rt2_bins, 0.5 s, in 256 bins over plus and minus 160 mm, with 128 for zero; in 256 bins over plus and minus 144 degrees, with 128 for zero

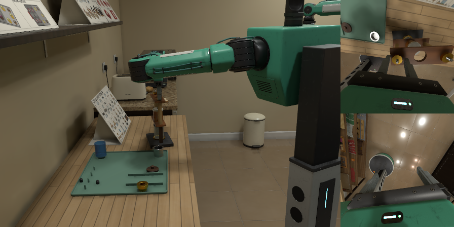R 374 -445 1349, 0 0 -100, 0 -100 0, 110. L 613 356 1136, 0 0 -100, 88 -47 0, 41. Camera -974 1066 1555, 86 -42 -29, -44 -90 -3

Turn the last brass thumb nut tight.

0 128 128 128 128 128 128 0 128 128 128 128 128 176 209
